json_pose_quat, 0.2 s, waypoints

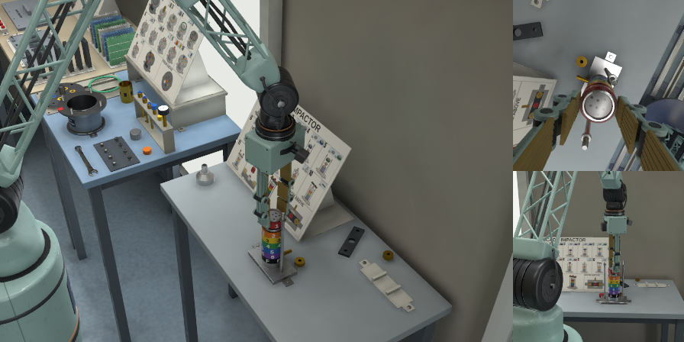R 625 -227 1036, 0 0 -100, -97 -26 0, 55. Camera 6 -1200 2047, 40 68 -61, 86 -51 0
{"arm": {"position": [0.625, -0.227, 1.036], "rotation": [0.001, -0.794, 0.608, 0.000], "gripper": 0.055}}

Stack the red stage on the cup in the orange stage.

{"arm": {"position": [0.626, -0.227, 1.034], "gripper": 0.049}}
